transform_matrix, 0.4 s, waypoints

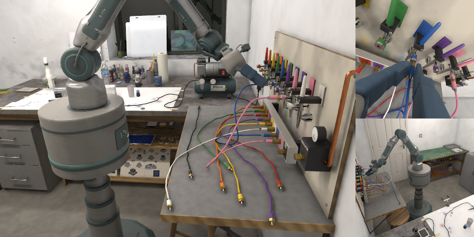R 722 -1 1106, 79 -24 -56, -6 -95 32, 12. Base. Camera 545 -966 1363, -14 91 -38, 99 13 -4
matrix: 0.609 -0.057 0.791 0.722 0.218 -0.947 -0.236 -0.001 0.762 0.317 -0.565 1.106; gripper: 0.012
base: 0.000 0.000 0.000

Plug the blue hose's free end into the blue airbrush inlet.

matrix: 0.611 -0.051 0.790 0.742 0.217 -0.949 -0.229 0.000 0.761 0.312 -0.569 1.109; gripper: 0.007
